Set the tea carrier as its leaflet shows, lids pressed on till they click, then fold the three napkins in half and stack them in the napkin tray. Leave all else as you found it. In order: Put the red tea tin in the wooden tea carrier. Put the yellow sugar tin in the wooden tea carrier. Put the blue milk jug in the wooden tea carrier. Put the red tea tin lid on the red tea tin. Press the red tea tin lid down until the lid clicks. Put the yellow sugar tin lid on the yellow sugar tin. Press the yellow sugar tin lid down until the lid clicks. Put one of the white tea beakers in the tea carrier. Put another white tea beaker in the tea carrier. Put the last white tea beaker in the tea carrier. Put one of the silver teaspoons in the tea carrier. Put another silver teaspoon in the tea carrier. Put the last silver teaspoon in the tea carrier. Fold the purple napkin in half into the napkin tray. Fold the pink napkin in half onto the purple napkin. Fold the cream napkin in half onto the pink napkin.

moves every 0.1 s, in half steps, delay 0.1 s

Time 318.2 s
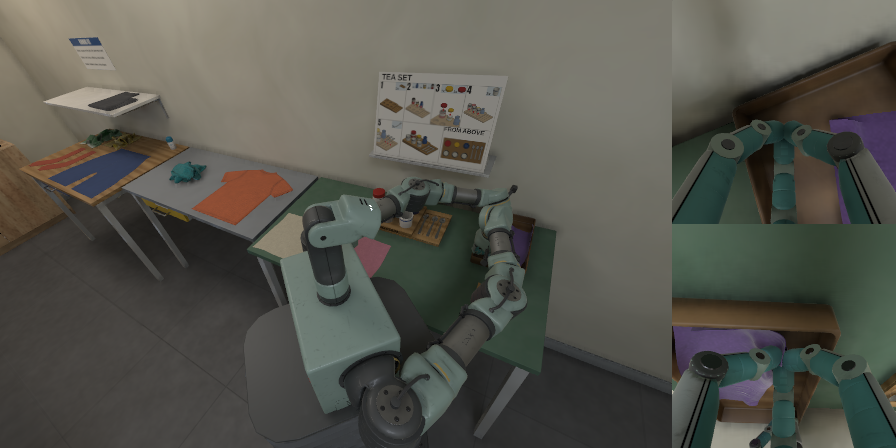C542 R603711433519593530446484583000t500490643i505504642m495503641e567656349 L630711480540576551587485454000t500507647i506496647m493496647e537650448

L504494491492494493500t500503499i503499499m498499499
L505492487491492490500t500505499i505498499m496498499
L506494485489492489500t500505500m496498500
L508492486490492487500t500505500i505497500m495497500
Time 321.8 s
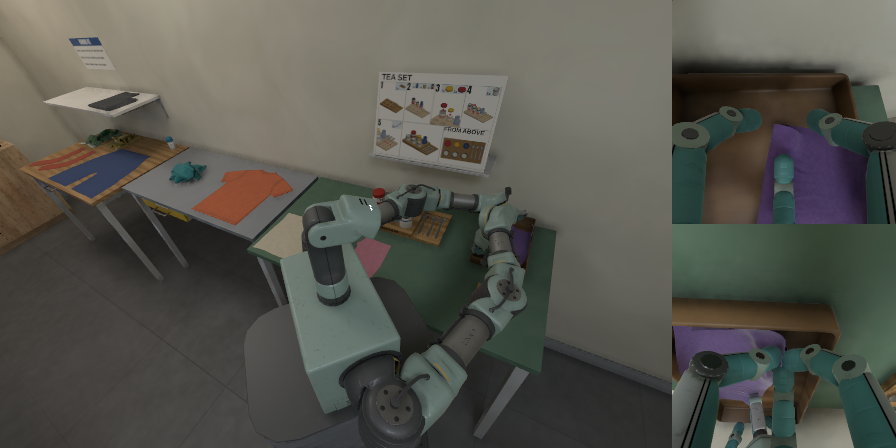C542 R603711433519593530446484583000t500490643i505504642m495503641e567656349 L638713471556573539583447483044t500530646i526485646m474485646e536657449

L491500507
L487498512
L487496512
L487496512
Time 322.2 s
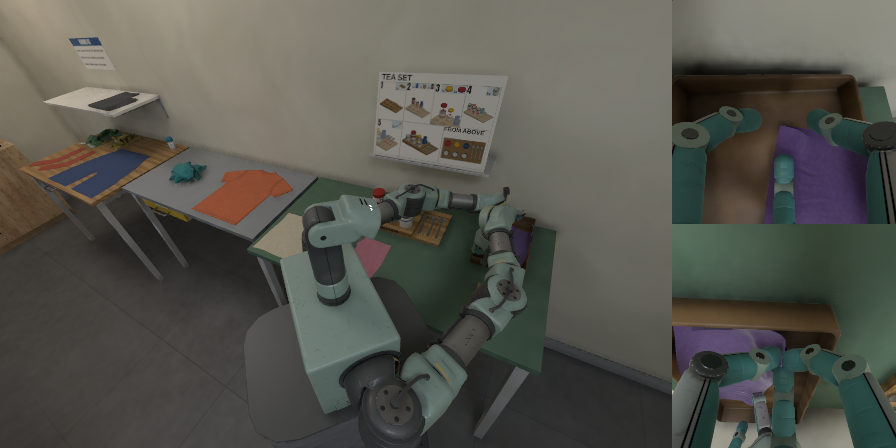C542 R603711433519593530446484583000t500490643i505504642m495503641e567656349 L637714473556573539583447483044t500530646i526485646m474485646e535657450

L487496512
L487496512
L487496510
L491496507
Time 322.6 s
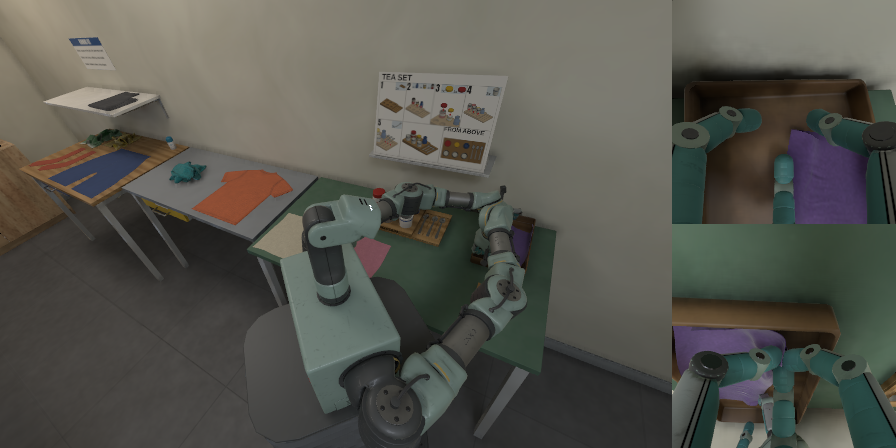C542 R603711433519593530446484583000t500490643i505504642m495503641e567656349 L636714475556573539583447483044t500530646i526485646m474485646e533657452

hold
hold
hold
L503490488
L508484480
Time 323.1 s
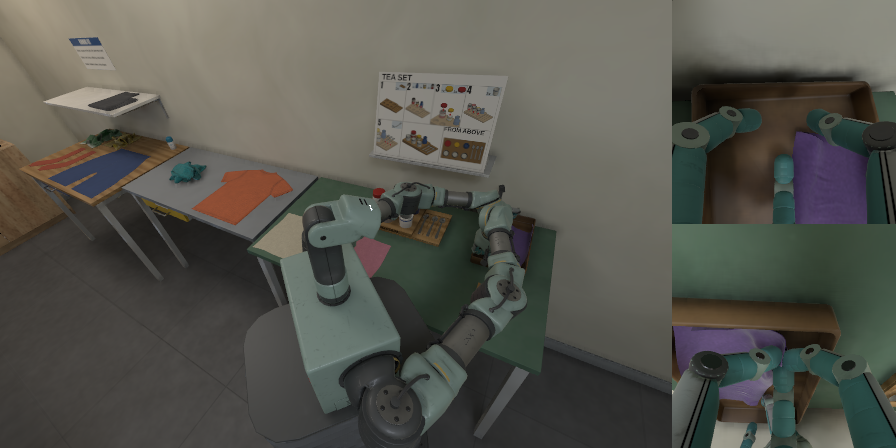C542 R603711433519593530446484583000t500490643i505504642m495503641e567656349 L635714476556573539583447483044t500530646i526485646m474485646e532657453

L517486468
L520492465
L517502472
L508506486
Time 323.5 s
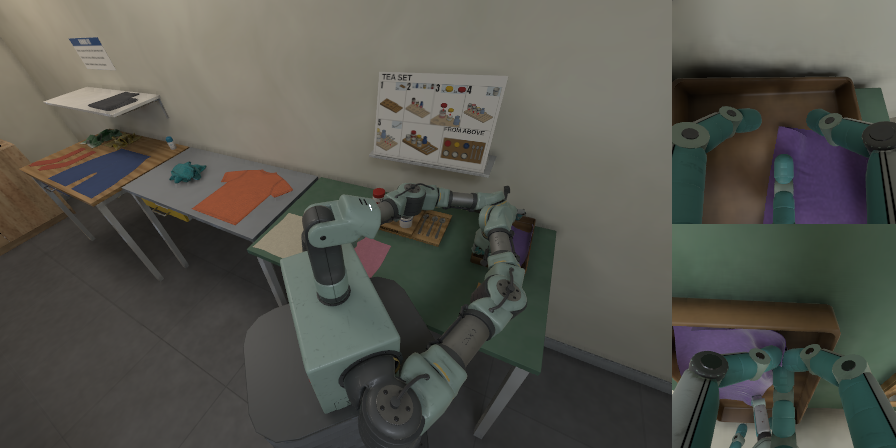C542 R603711433519593530446484583000t500490643i505504642m495503641e567656349 L638713472556574539583447483044t500530646i526485646m474485646e535657450

L500508494
L497506497
L495504496
Lm499499501
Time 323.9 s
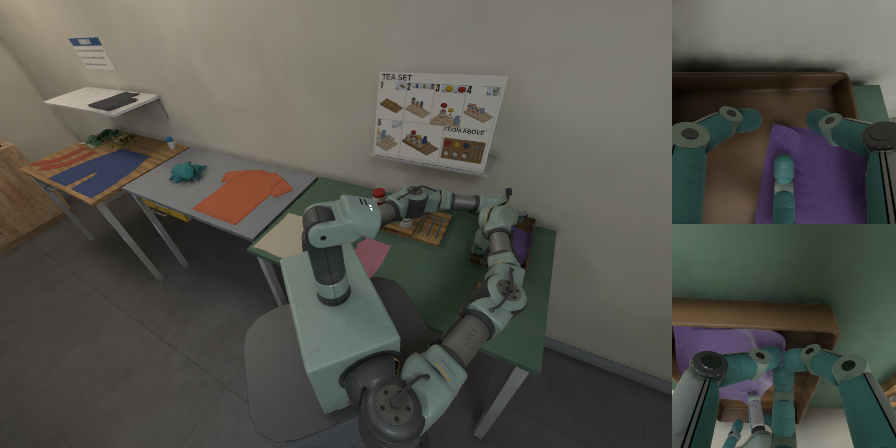C542 R603711433519593530446484583000t500490643i505504642m495503641e567656349 L639714471556573539583447483044t500530646i526485646m475486646e536658448

L497502497
hold
Lm497497501
L496500499m496497502
Lm495496502
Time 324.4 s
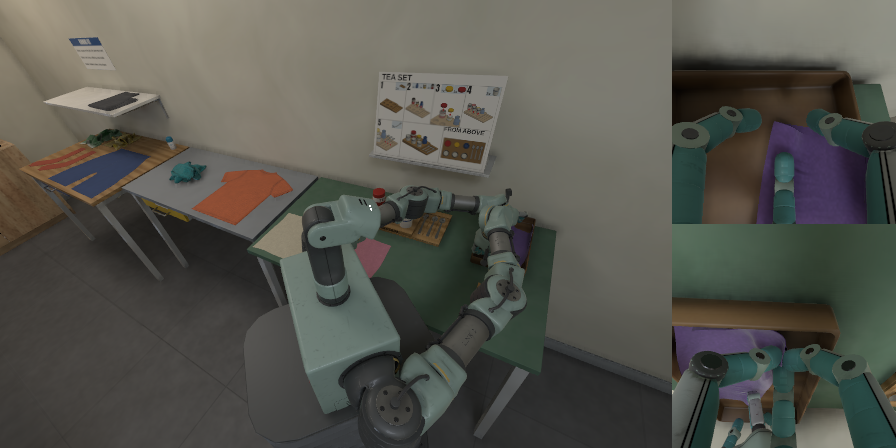C542 R603711433519593530446484583000t500490643i505504642m495503641e567656349 L639715471556574539583447483042t500530646i526485646m476487646e536658447

hold
L496500500m494496502
L491500505m494495502
L489500511
L486500514500500500500m494494502
L485502516m494493502
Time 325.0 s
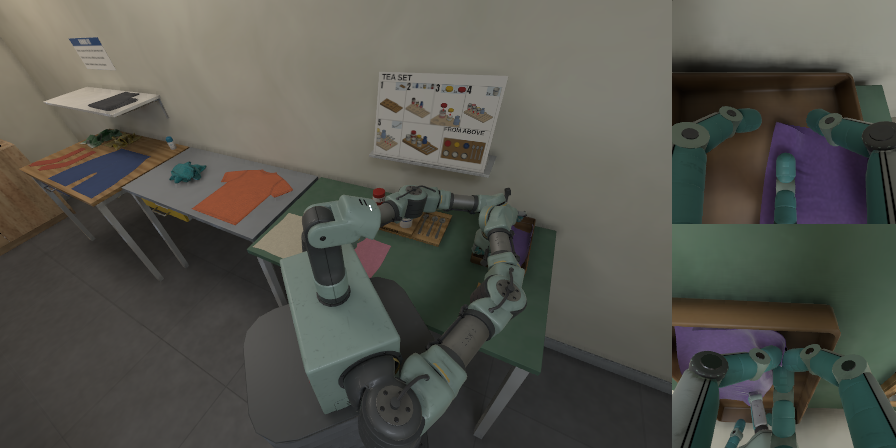C542 R603711433519593530446484583000t500490643i505504642m495503641e567656349 L638714472556573539583446483043t500530646i526485646m474487646e536658448

L485502516
L486502514m495493502
L485502516m495492502
L487502512
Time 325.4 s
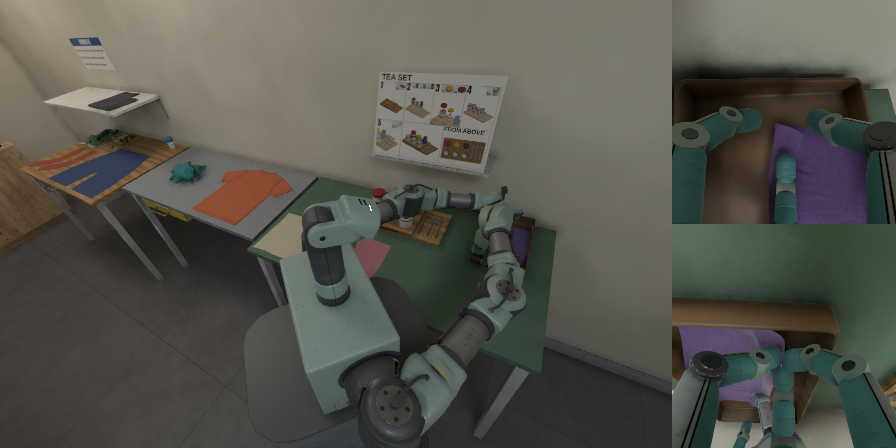C542 R603711433519593530446484583000t500490643i505504642m495503641e567656349 L637714475556574538583446483044t500530646i526485646m473487646e534658450

L490504509m496491502
hold
hold
Lm496491502
hold
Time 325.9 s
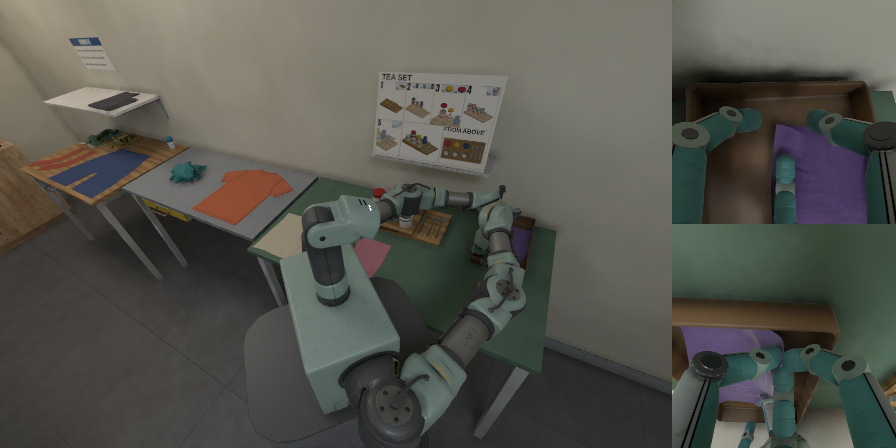C542 R603711433519593530446484583000t500490643i505504642m495503641e566656349 L636714476556574538583446483045t500530646i526485646m473486646e533658452

R497498497 L493504502503500503500
L492504503506500507500m496490502
L490502505510502508500
R496498499 L489502506511502511500
L486502508511502511500
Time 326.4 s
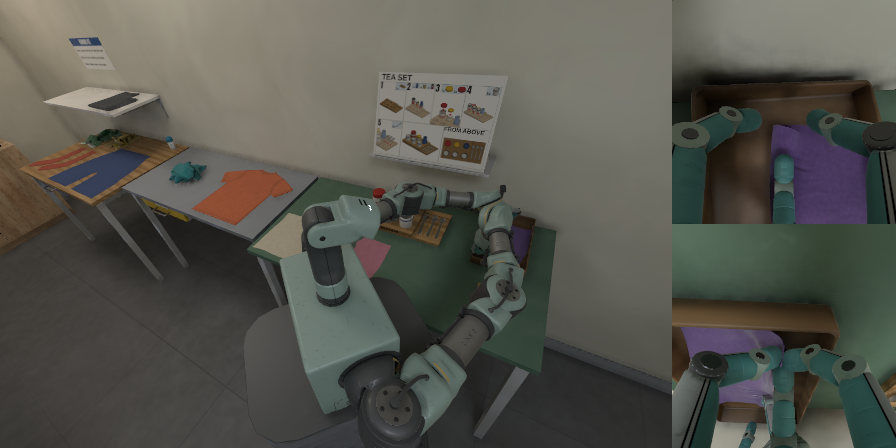C542 R603711433519593530446484583000t500490643i505504642m495503641e566656349 L635714476554574540584449481044t500530646i526485646m474485646e533657451

L486502508512500513500
R496498499 L486502508512500513500
L488502508514500514500
R496498499 L487502510514502514500
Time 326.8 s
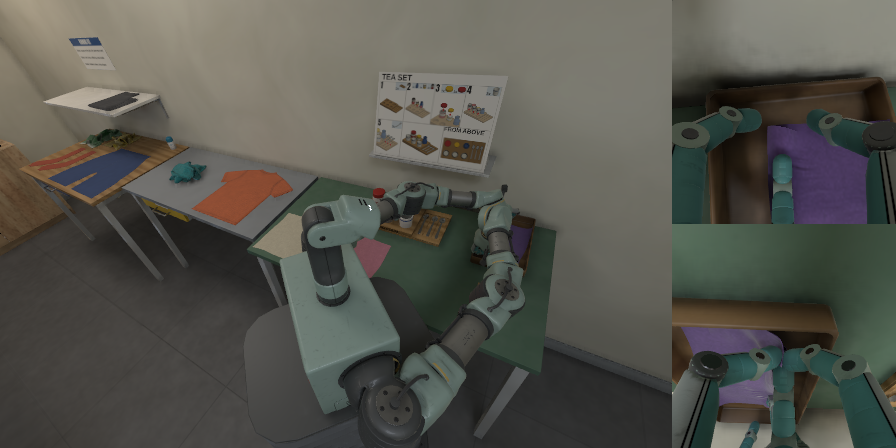C542 R602711434519593530446484583000t500490643i505504642m495503641e566656350 L633714478549575544587457478045t500530646i526485646m474483647e535656450

L486502509514502514500m495494502
R496498499 L486502509514502514500
L486502508514502514500
R496496499 L488502508512500513500m494495502
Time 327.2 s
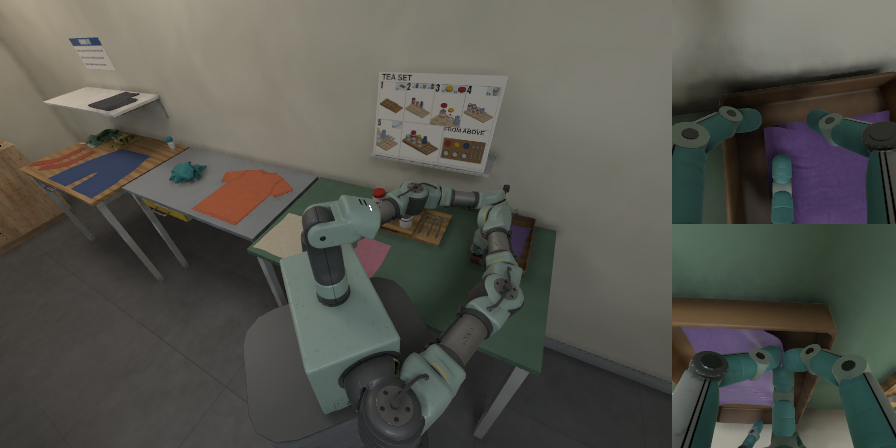C542 R602711434519593530446484583000t500490643i505504642m495503641e566656350 L632714479543576549590466474045t500530646i526485646m474483647e536654448

R496496499 L488502508510500513500
L489502506509500510500m494496502
L489504506510502508500
R497498497
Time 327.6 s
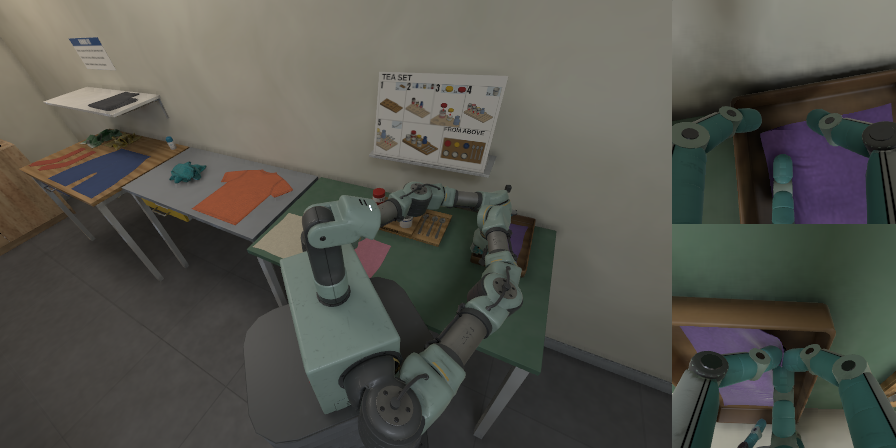C542 R602711434519593530446484583000t500490643i505504642m495503641e565656350 L630714481538576553592473472045t500530646i526485646m474484647e538654446

hold
R497498497
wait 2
Rt500521486i476485479m524486479 Lm494495502
Rt500510495i489492492m512494492
Rt500496502i505502503m495503503
Rt500491503i512506505m489507505
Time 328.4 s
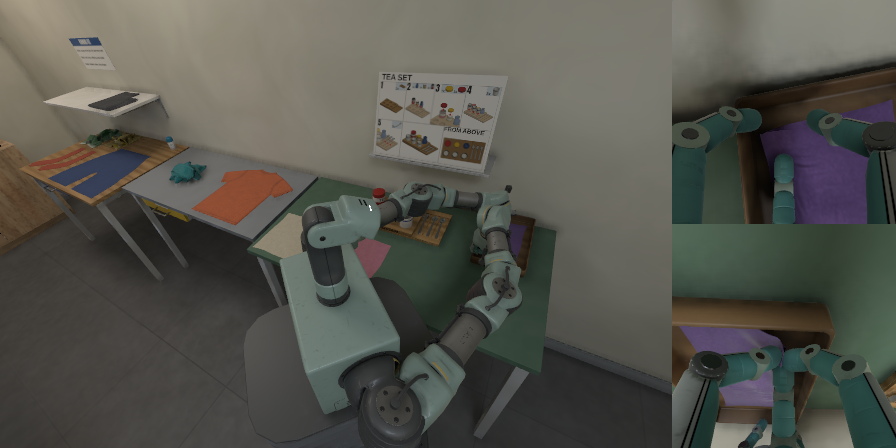C542 R602711434519593530446484583000t500490643i505504642m495503642e565656351 L630714481537576554592475471045t500530646i526485646m474485647e539654445

Rt500491503i513506505m488508505
Rt500494502i509504503m492505503
Rt500499501i503502501m497502501
hold
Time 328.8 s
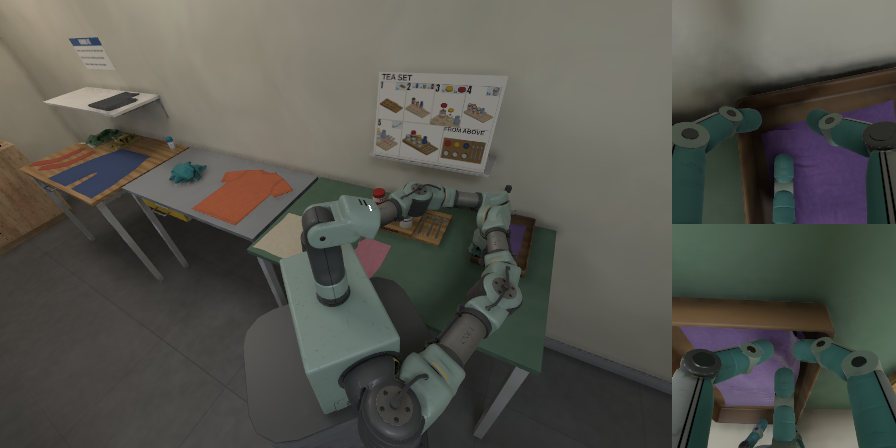C542 R602711434519593530446484583022t500481647i516509647m484510647e565656351 L630714481537575554592475471044t500530646i526485646m474485647e539654445

R498492495t500499500i501501500m499500500
R496482494
R495470491t500497500i502501500m498501500
R493464491
R494462489t500497500i503501500m497502500
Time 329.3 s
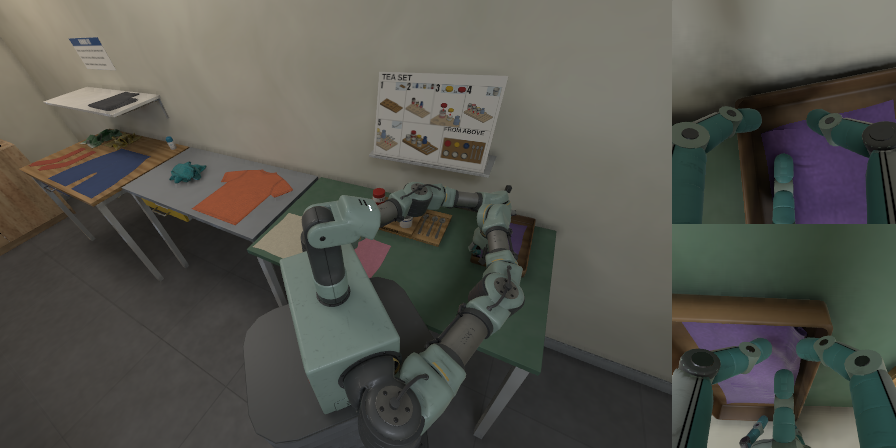C542 R602709434519593530446484583025t500479647i518510647m482510647e566655350 L630714481537575554592475471044t500530646i526485646m474485647e539654445

R494462487
R493464484498498499500t500497500i503502500m497502500
R491468479498496499500
R489468472496492500500t500497500i503502500m497502500
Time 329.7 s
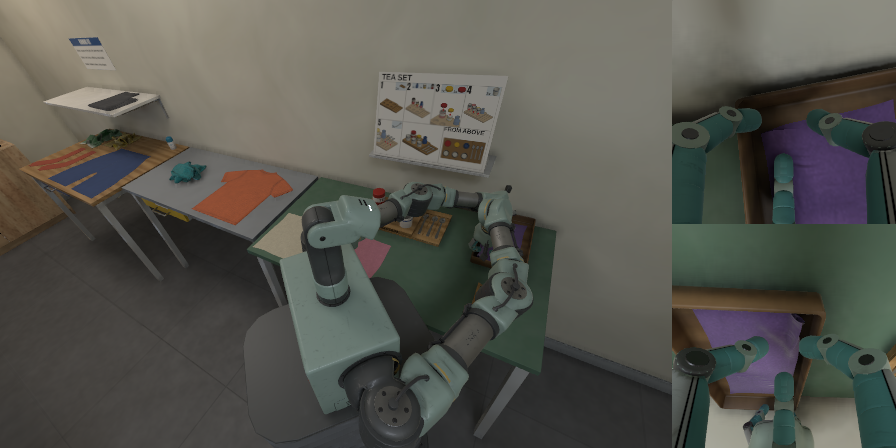C542 R601703432519593530446484583032t500476647i521512647m480512647e569652347 L630714481537575554592475471044t500530646i526485646m474485647e539654445

R485470462496488500500 Lm493495502
R484472453494486500500t500496500i504502500m496502500
R480472447492484499500
R479470444491482501500t500495500i505503500m495502500
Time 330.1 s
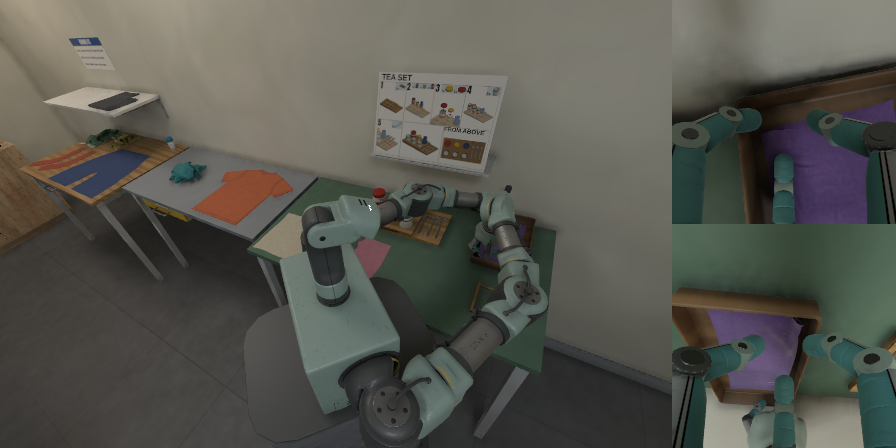C542 R599699427518594529441487580039t500473647i524514647m476514647e573649341 L630714481537575554592475471044t500530646i526485646m474485647e539654445

R477470444489482500500
R479470444489482500500t500495500i504503500m495503500
R479470444489482500500m497502500
R480472447491482501500t500496500i504502500m496502500
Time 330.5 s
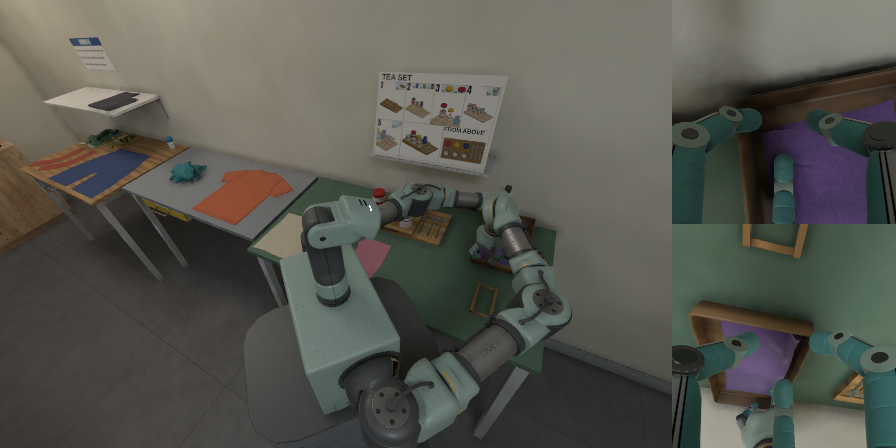C542 R595694418515596525433491574050t500467647i529517647m471516647e578645333 L630714481537575554592475471044t500530646i526485646m474485647e539654445

R482474452494484500500
R486478460494486500500t500497500m498502500
R487482467494490500500 Lm492495501
R492486477
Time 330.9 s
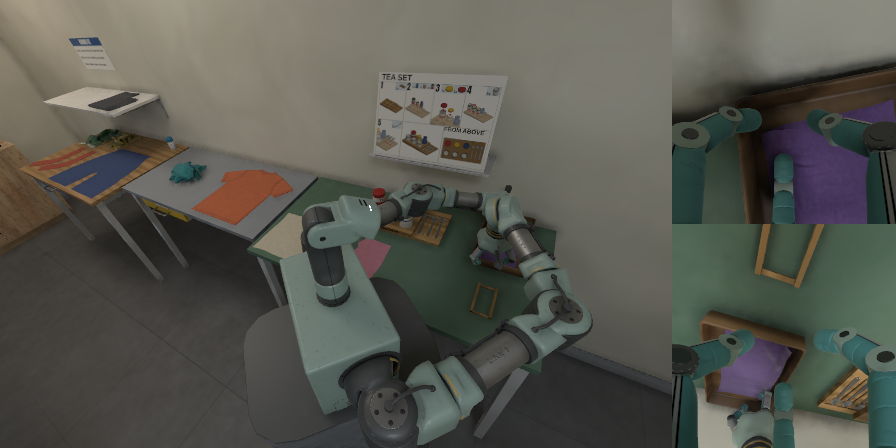C542 R592690409513597522426495567058t500463647i532519647m468518647e582642327 L630714481537575554592475471044t500530646i526485646m474485647e539654445

hold
R497496492500498500500
hold
Lm492495502
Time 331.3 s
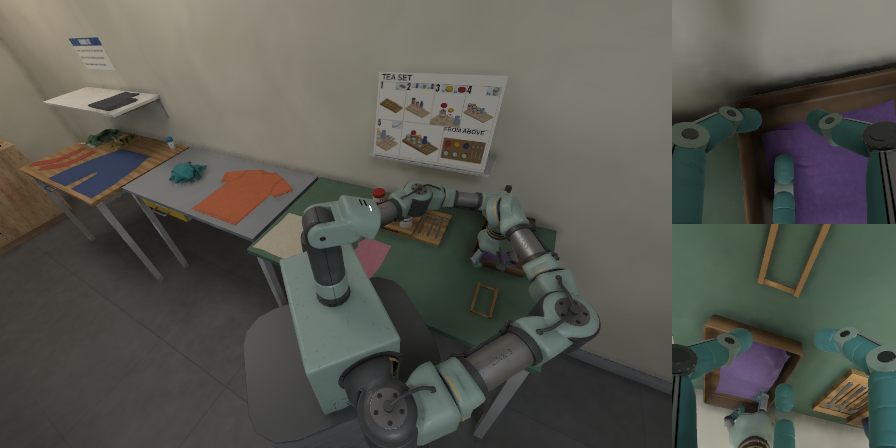C542 R591688407513597521424496565059t500462647i532519647m468519647e582640325 L630714482537575554592475471045t500530646i526485646m474485646e539654445

hold
Lm492495503
hold
R500498500
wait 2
R500498500
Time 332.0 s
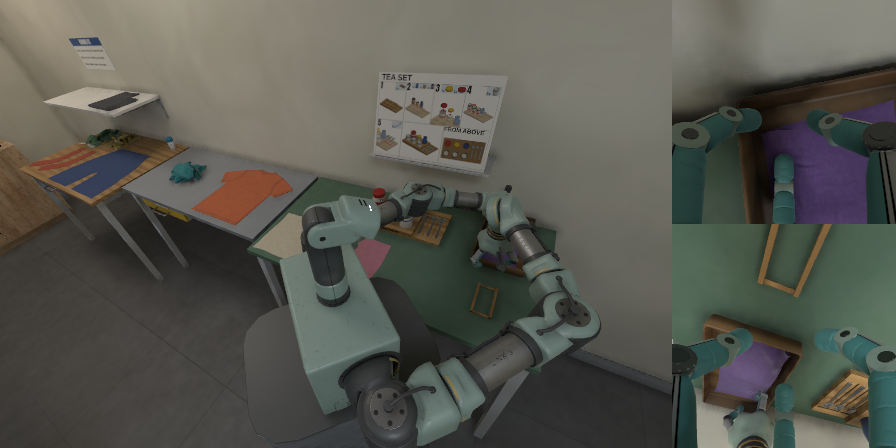C542 R591688407513597521424496565059t500462647i532519647m468519647e582640325 L630714481537575554592475471045t500530646i526485646m474485647e539654445

hold
hold
hold
R496498488497494501500t500499500i502501500m498501500 L495494496
R492498477496486500500t500497500i503502500m497501500 L496486494
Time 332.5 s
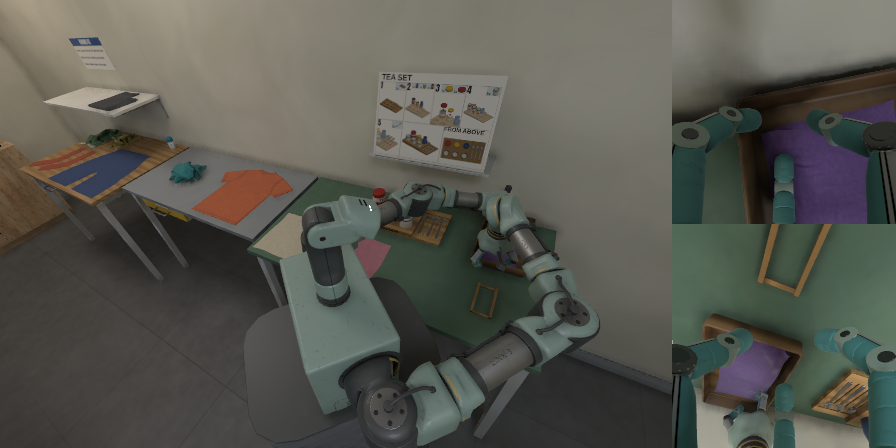C542 R591688407513597521424496565060t500462647i532519647m467519647e582640325 L630714481537575554592475471045t500530646i526485646m474485647e539654445

R488498465494478500500m497501500 L497476490
R484496457492472499500t500497500i503502500m497501500 L497472486
R482496452489468500500t500497500i503502500m497502500 L495472479500500500500m498499500
R482496452489466500500t500497500 L495476470m505503498
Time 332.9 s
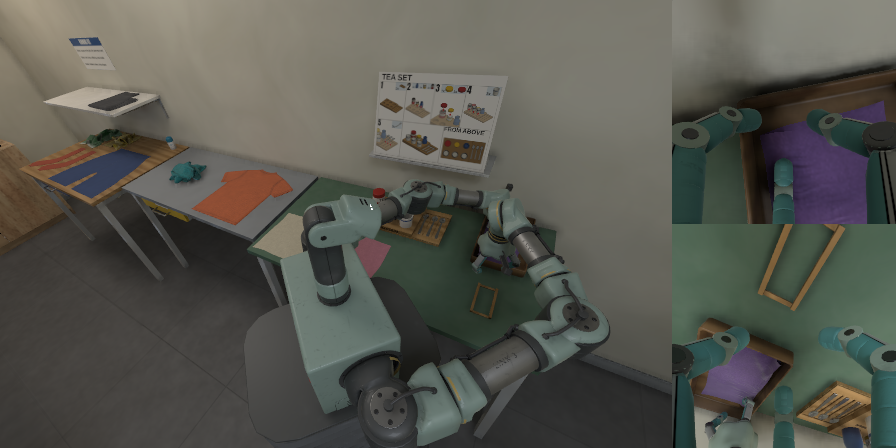C542 R590688402510598518416498554067t500459647i536521647m464520647e584639321 L630711480537575554592475471050t500530646i526485646m467480649e538652446

R483496450489466502500t500496500i503502500m497502500 L492484456496500499500m506504498
R483498450489466502500i503502500m497502500 L491492441m505504498
R483498450489466500500t500496500i504502500m496502500 L491494430495500496500m503502499
R482498452489466500500 L490496421495500496500
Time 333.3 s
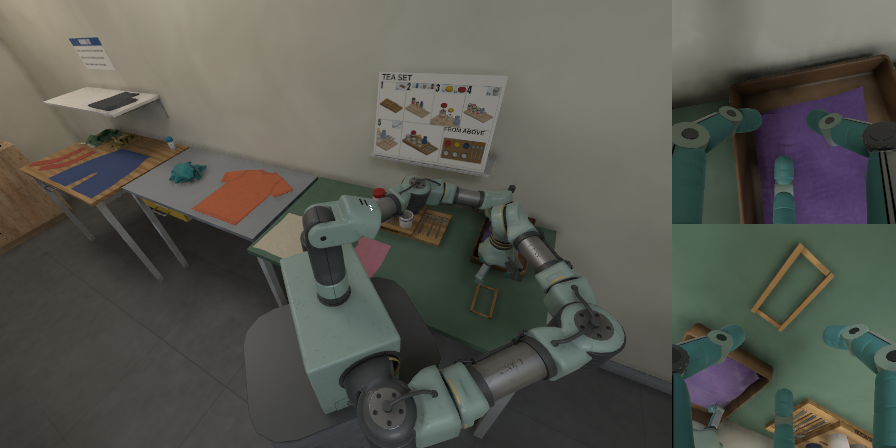C542 R587688393506599513407501536074t500455647i539523647m461523647e585636316 L629709473538576553592474471046t500530646i526485646m472484647e537649448

R482496452489468500500t500496500i503502500m497502500 L488496420493500497500
R483496457489470500500i503502500m497502500 L488496420494500498500
R487498463491474501500t500497500 L490496421494500498500e510488485
R489498472494480500500 L491496424494500498500e514482482
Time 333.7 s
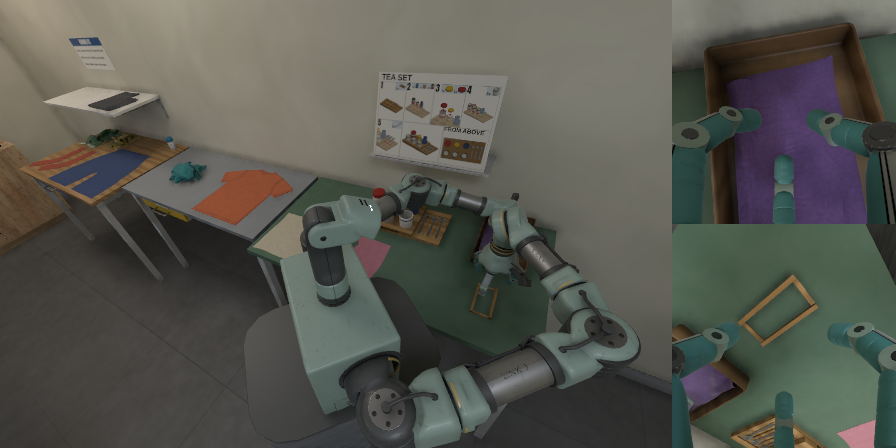C542 R584688386504600508402503517083t500451647i542525647m457525647e586634311 L628709460539577550592471472045t500530646i526485646m473485646e537647448

R492498482496488500500 L491498434494500498500
L493500448494500498500
L493502463
L494506476
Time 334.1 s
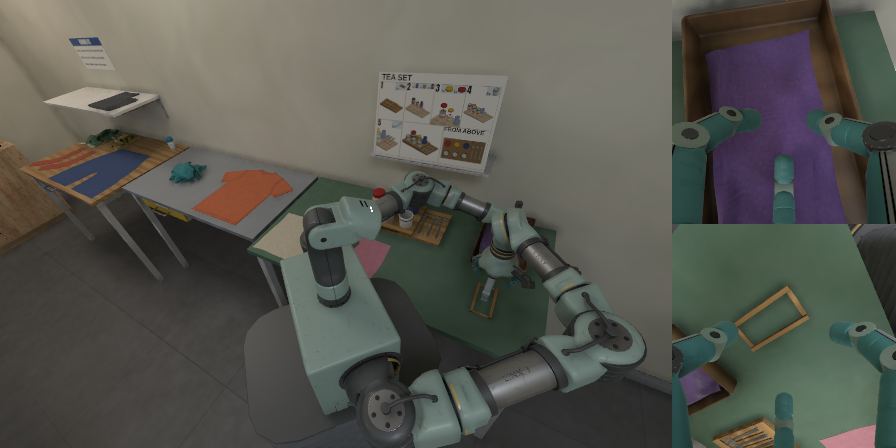C542 R583688383504600506401503510085t500449647i543525647m457525647e587633310 L627709449541578548591469473045t500530646i526485646m473485646e539644446

L495512485
L497516490
L498516493
L498512495
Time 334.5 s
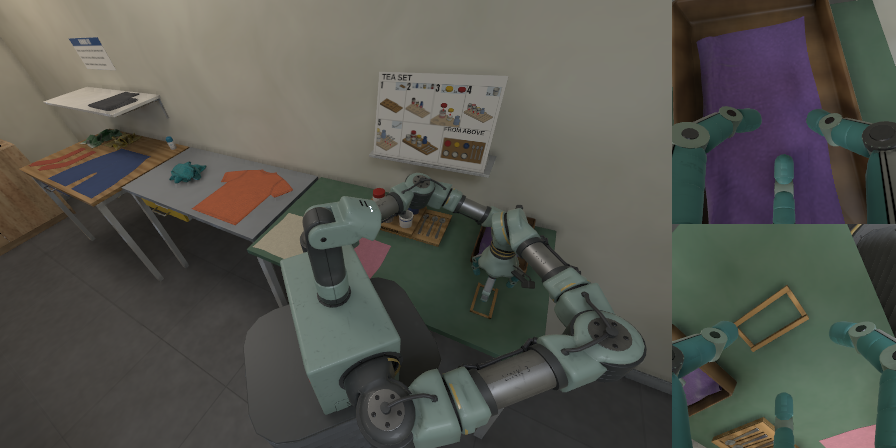C542 R583688383503600506401503510085t500449647i543525647m457525647e587633310 L626712446541578547591469473045t500530646i526485646m473485646e539645445

L497506497
hold
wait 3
L498498499
hold
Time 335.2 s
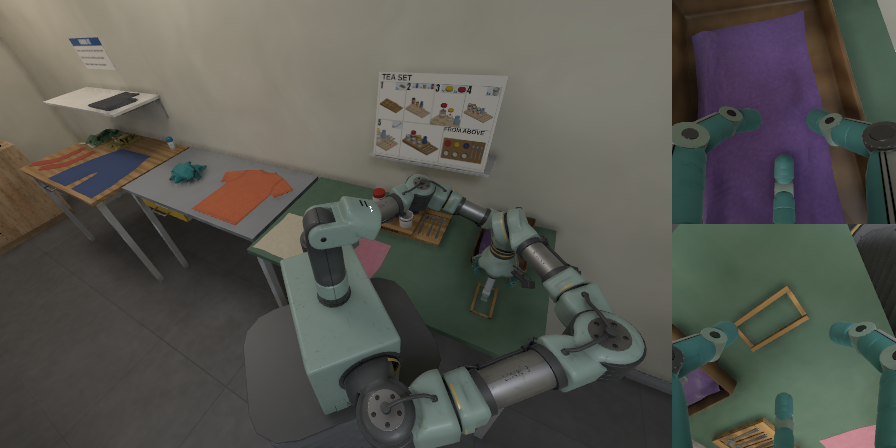C542 R583688383503600506401503510085t500449647i543525647m457525647e587633310 L626713446541578547591469473045t500530646i526485646m473485646e540646445

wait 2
L498498499
hold
L501498498
L504498495
L505496493
L505496493
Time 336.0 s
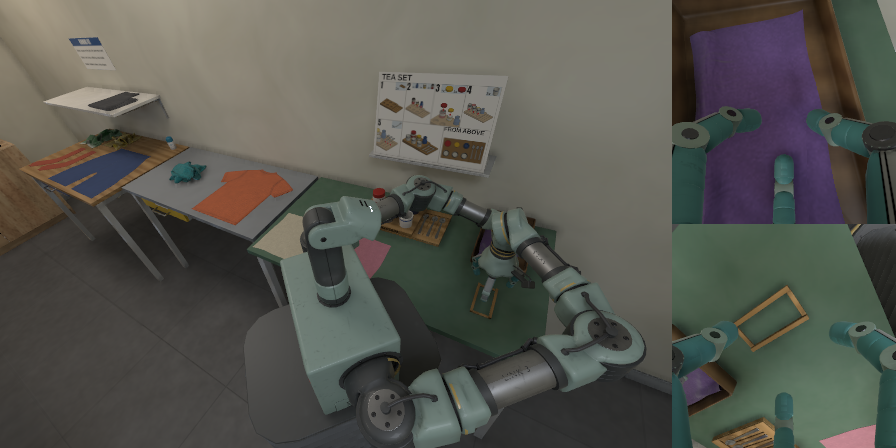C542 R583688383503600506401503510085t500449647i543525647m457525647e587633310 L627714446541578547591469473045t500530646i526485646m473485646e540647444

L505496493
L505496493
L505498493
L505496493
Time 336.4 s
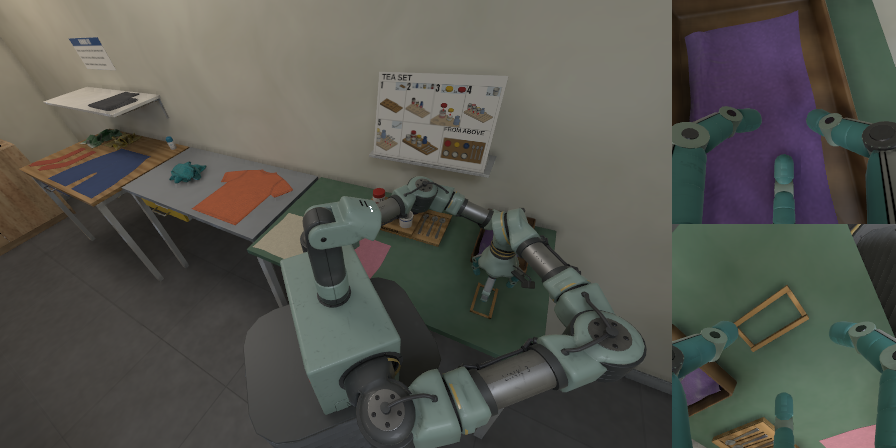C542 R583688383503600506401503510085t500449647i543525647m457525647e587633310 L628714445541578547591469473045t500530646i526485646m473485646e541647443

hold
hold
L498496499
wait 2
L498498499
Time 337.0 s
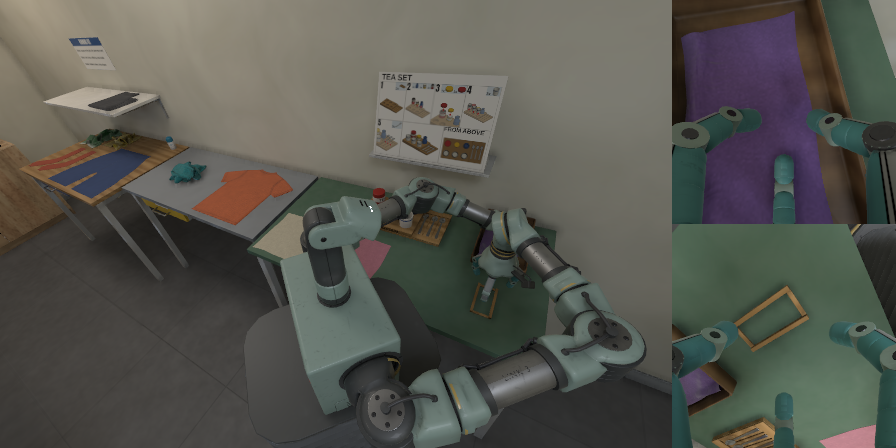C542 R583688383503600506401503510085t500449647i543525647m457525647e587633310 L629714445541578547591469473045t500530646i526485646m473485646e542647442

hold
L499500497
L501498496
L502498494
L502496494
L502496494
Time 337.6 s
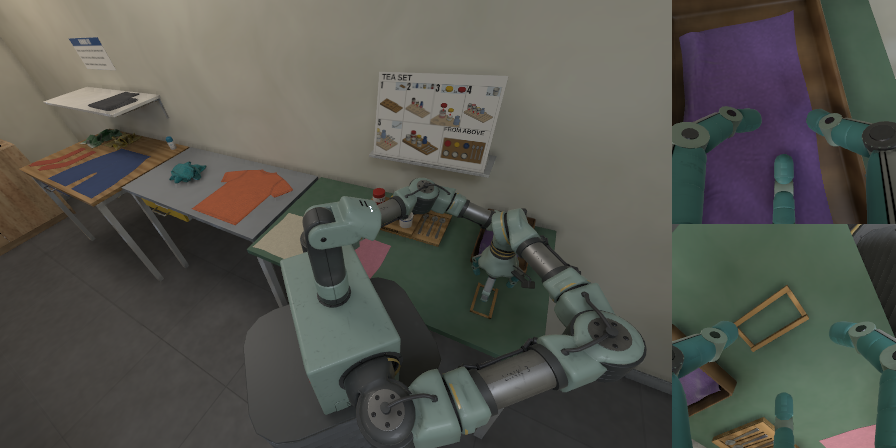C542 R583688383503600506401503510085t500449647i543525647m457525647e587633310 L629714445541578547591469473045t500530646i526485646m474485646e542648441

L502496494
L501496496
hold
hold
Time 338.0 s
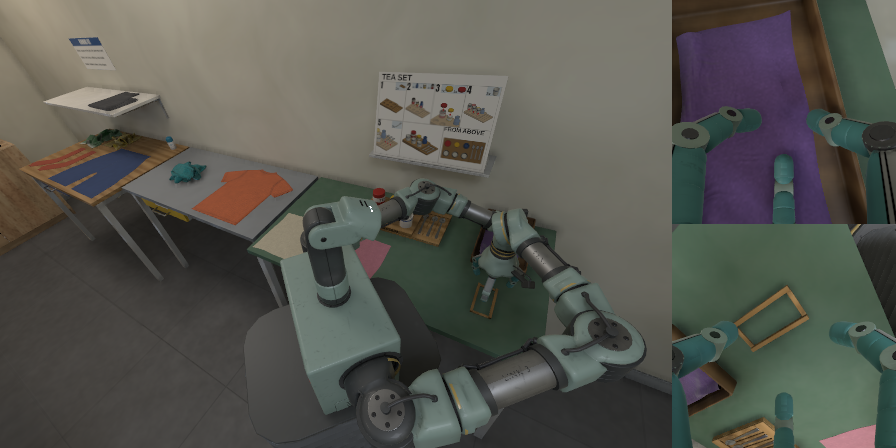C542 R583688383503600506401503510085t500449647i543525647m457525647e587633310 L630714444541578547591469473045t500530646i526485646m474485646e542648440

L498498499
L499498504
L500498506
L499498508
L499498508
L499498508
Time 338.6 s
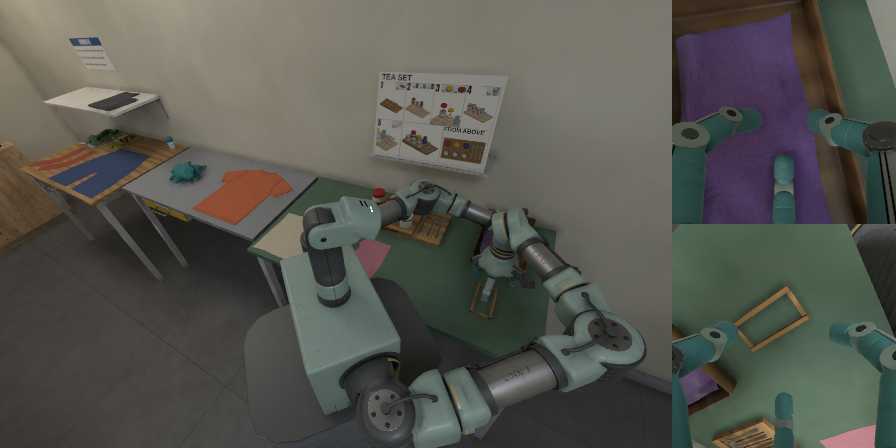C542 R583688383503600506401503510085t500449647i543525647m457525647e587633310 L630714445541578547591469473044t500530646i526485646m474485646e542648440

L499496508m500500501
L500496506
L499488504
L497480501
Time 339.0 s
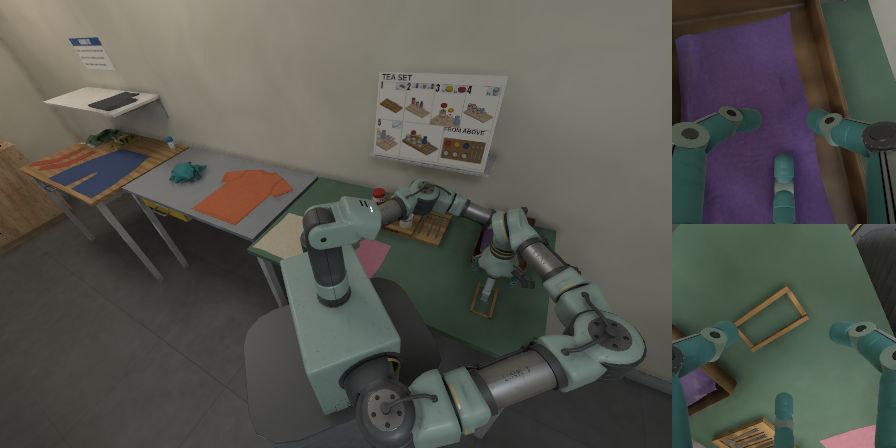C542 R583688383503600506401503510085t500449647i543525647m457525647e587633310 L631714446541578547591469473044t500530646i526485646m474485647e542648441

L496474499m499499500
L495472496498498499500t500501500
L495474491496496500500
L492476488491492501500t500502500i502499500m499499499
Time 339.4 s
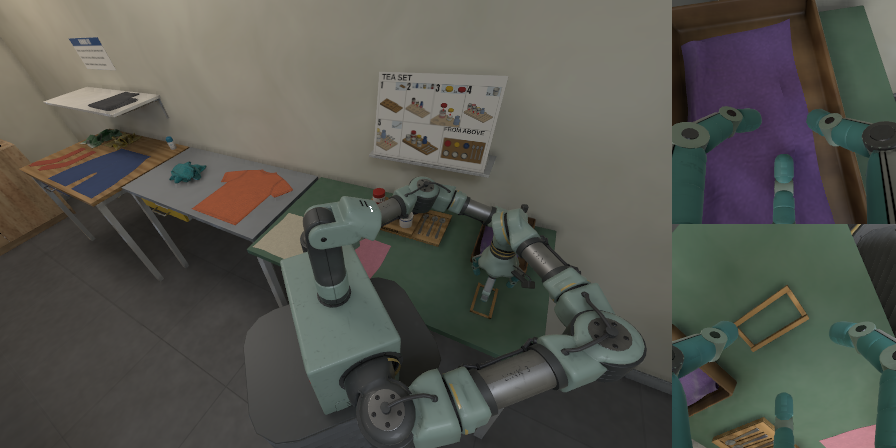C542 R583688383503600506401503510085t500449647i543525647m457525647e587633310 L631711447541578547591469473045t500530646i526485646m473485647e542646441

L488476480485486500500m499500500
L483476476478480500500t500502500i502499500m498499500
L479474470472474500500
L478474468470472501500t500502500i502499500m498499500
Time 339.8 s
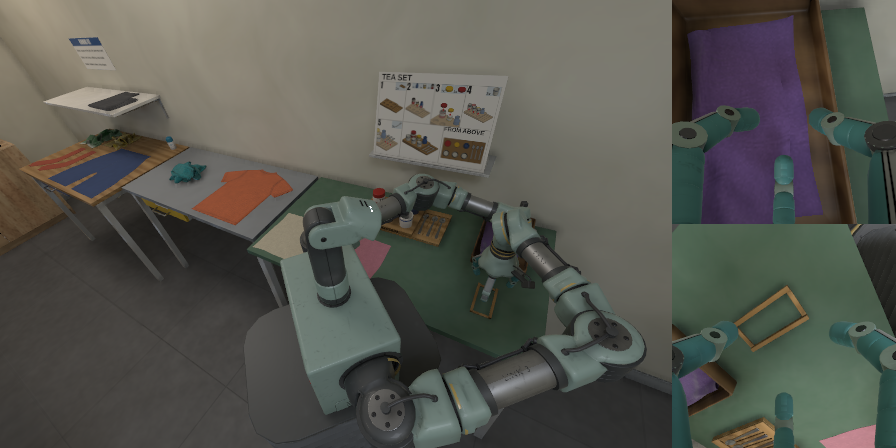C542 R583688383503600506401503510085t500449647i543525647m457525647e587633310 L629707444537582544593467482048t500532646i528484646m472484647e542644442

L478474468470472501500i502499500
L478474468470472501500t500502500i502498500m498499500
L478474468470472501500i502499500
L476472467468470500500t500502500i502499500m498499500
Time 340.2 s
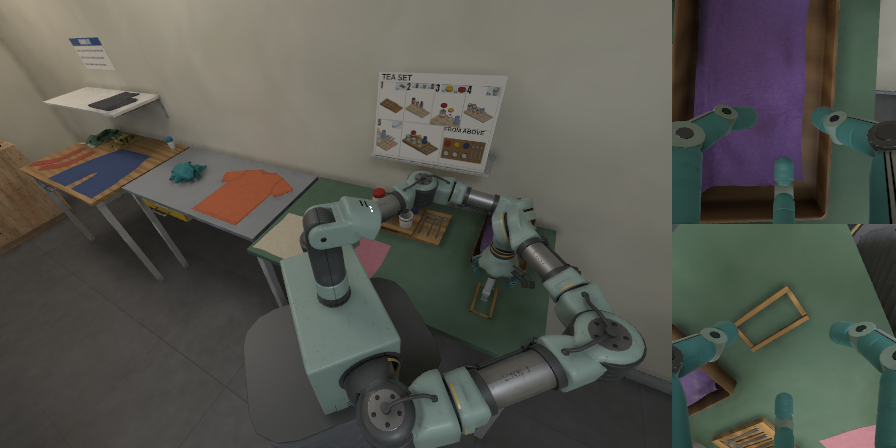C542 R583688383503600506401503510085t500449647i543525647m457525647e587633310 L626704439531589534594466504053t500534646i530483646m470483647e541642442

L476474467470470501500t500502500m498499500
L476476467469470503500t500502500i502499500m498499500
L478486468472470506500t500502500
L479494470475468509500t500502500i502499500m498499500
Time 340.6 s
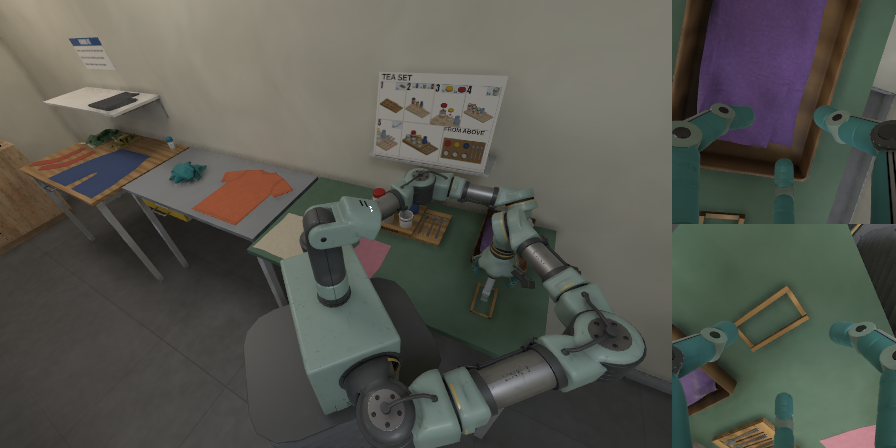C542 R583688383503600506401503510085t500449647i543525647m457525647e587633310 L622700433525594522591470527058t500537647i532482647m468482647e540640444

L481502471478466513500
L482502469480466514500t500502500i502499500m498499500
L482504469480466514500
L481504471482466514500t500502500i502499500m498499500
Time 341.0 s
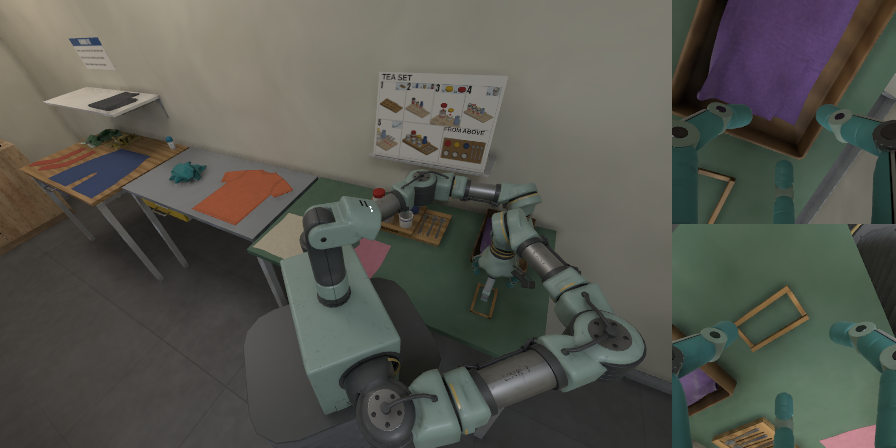C542 R583688383503600506401503510085t500449647i543525647m457525647e587633310 L619700428516598512586481548062t500539647i534481647m467481647e542640442

L480506473482466514500
L479504470479466515500t500502500i502499500m498499500
L479506470479466515500
L480506473480466514500t500502500i502499500m498499500
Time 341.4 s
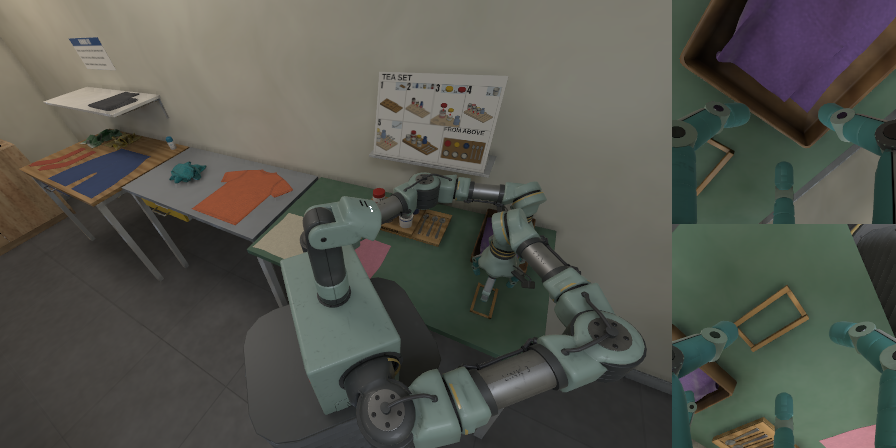C542 R583688383503600506401503510085t500449647i543525647m457525647e587633310 L615701423506600502575494566066t500541646i535480647m465480647e543642439

L480506473482468514500i501499500
L482504476482470512500
L485506479487476510500
L489510485491482507500
